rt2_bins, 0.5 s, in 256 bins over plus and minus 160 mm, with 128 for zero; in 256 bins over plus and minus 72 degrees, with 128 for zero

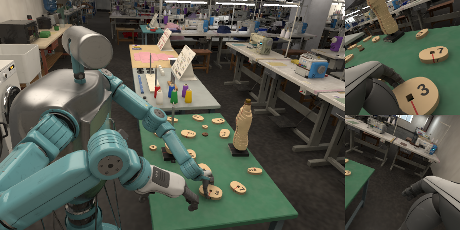R 418 -401 422, 0 31 -95, 100 0 0, 96, tips 15 -11 123, 21 103 125, 4 104 125. L 599 67 22, 29 -10 -95, -32 -95 0, 71, tips 15 -4 125, 21 -91 126, 4 -90 125. Base. Camera 433 -822 866, -3 89 -46, 100 5 4

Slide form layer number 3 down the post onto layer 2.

0 128 128 128 128 128 128 0 128 128 128 128 128 128 128 128 128 116 115 204 128 128 110 106 128 128 128 128 128 128 128 128 128 128 128 128
